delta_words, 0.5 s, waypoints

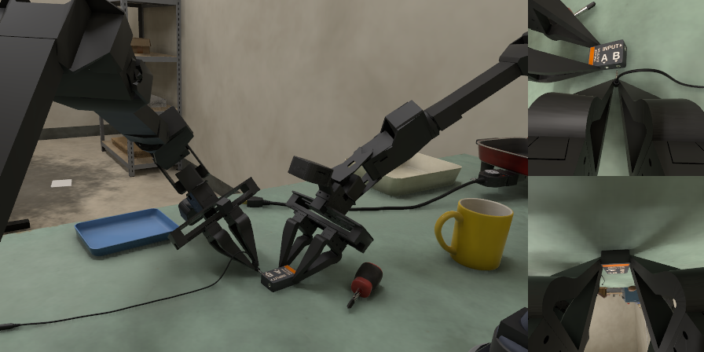R 54 319 555, -58 71 -40, 57 1 -82, 29. L -4 318 572, 63 72 -30, -73 42 -54, 5. Camera 336, 2 31 95, 100 -5 0

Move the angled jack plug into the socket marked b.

R right 0 tipaway 0 close 10 L near 1 tipnear 1 cw 1 tipright 1 close 5
